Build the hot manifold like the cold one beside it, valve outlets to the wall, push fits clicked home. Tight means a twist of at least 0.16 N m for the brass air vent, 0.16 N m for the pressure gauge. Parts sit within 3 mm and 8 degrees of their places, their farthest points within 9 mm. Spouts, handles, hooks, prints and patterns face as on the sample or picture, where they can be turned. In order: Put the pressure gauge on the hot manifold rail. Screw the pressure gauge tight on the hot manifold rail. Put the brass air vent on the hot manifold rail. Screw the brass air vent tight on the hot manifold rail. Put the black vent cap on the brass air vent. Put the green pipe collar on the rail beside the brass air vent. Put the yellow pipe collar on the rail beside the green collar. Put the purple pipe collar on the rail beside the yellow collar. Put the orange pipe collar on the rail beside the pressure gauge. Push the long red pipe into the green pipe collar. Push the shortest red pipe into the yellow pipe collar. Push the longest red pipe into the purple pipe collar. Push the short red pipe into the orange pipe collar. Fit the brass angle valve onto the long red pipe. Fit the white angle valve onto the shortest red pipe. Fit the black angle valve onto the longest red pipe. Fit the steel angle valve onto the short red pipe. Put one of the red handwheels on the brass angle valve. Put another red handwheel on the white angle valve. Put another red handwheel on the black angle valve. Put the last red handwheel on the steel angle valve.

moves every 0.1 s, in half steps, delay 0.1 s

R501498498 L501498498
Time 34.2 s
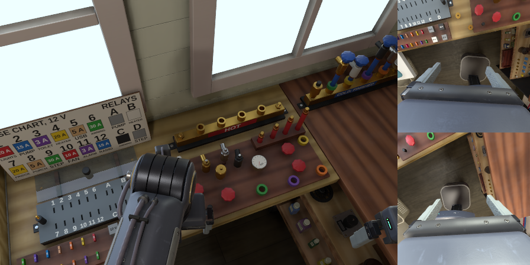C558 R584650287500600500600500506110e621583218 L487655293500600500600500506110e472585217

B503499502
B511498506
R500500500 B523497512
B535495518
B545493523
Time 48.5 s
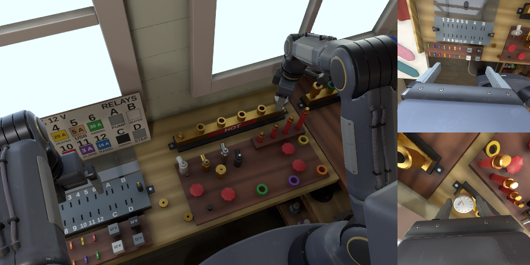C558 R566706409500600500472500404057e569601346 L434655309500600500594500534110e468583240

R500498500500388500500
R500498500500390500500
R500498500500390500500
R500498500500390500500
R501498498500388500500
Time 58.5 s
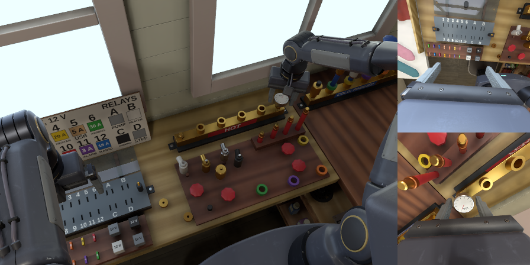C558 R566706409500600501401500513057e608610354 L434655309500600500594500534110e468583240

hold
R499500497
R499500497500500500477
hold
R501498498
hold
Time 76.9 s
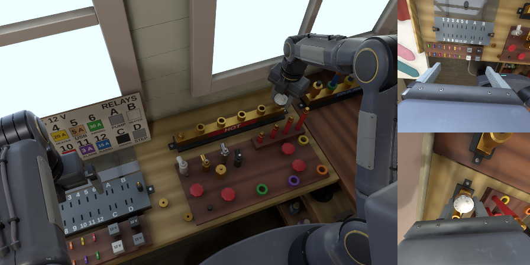C558 R566707410500600500565500424045e580601349 L434655309500600500594500534110e468583240

R501498498500608500500
R501498496500612500500
R501498496500610500500
R501498498500606500500
R503498499500568500500
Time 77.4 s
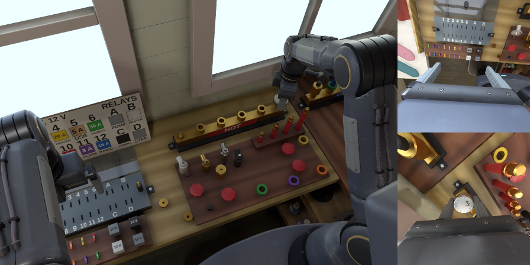C558 R566707409500600500470500405046e570601347 L434655309500600500594500534110e468583240

R503498499500528500500
hold
hold
R501498498500502500513
hold
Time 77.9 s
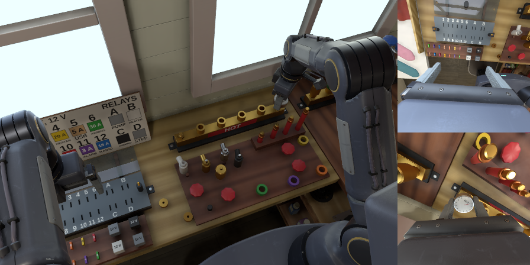C558 R566707409500600500444500417045e567602347 L434655309500600500594500534110e468583240

hold
hold
R501496498
R503484499
R499466497500498500500
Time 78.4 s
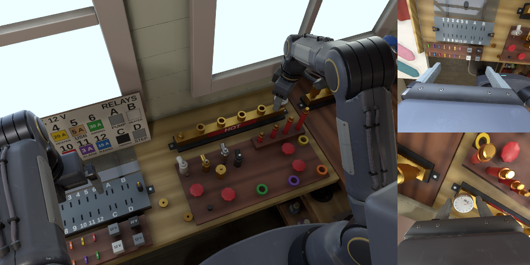C558 R566707409500600500443500418058e567601346 L434655309500600500594500534110e468583240

R490450486500488500500
R478444473500472500500
R461460454500452500500
R450484439500438500500
R446498433500430500500
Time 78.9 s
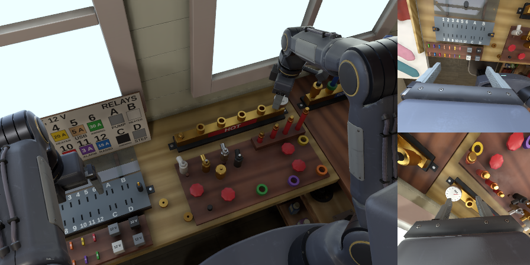C558 R560696402500600500466500406058e569595339 L434655309500600500594500534110e468583240

R442504432500424500500
R441506434500420500500
R444508433500416500500
R444508433499414502500
R445506435497414501500
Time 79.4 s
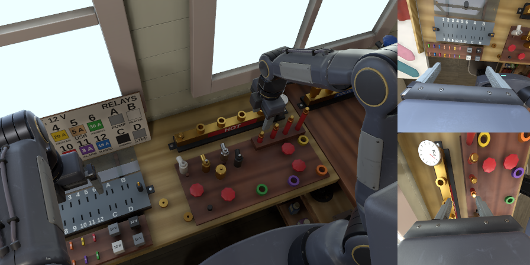C558 R544698384500600501539501408058e571589330 L434655309500600500594500534110e468583240

R443506435498412499500
R445508435500414500500
R444508433499414502500
R446508433499418502500
R445510435500420500500
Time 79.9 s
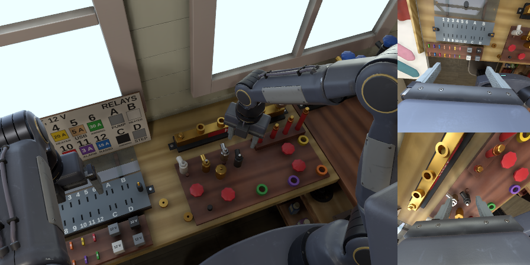C558 R529700367500600500593500464058e571588328 L434655309500600500594500534110e468583240

R447512436500424500500
R455512448500430500500
R464512457500438500500
R477512470499458502500
R488512481499478502500
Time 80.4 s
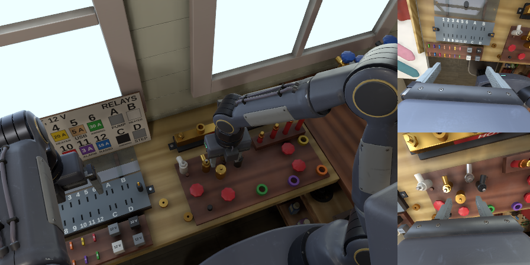C558 R516703353500600500596500527058e566589327 L434655309500600500594500534110e468583240

R495508490500492500500
R498502495500496500500
R501500498
hold
hold
hold
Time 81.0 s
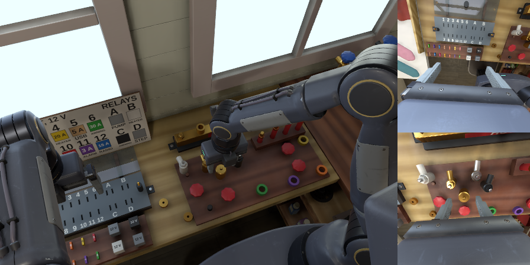C558 R515705351500600500594500534058e564590328 L434655309500600500594500534110e468583240

hold
R503512499500500500494
R503526499
R503538497
R501542498500502500494
R503538499500502500496
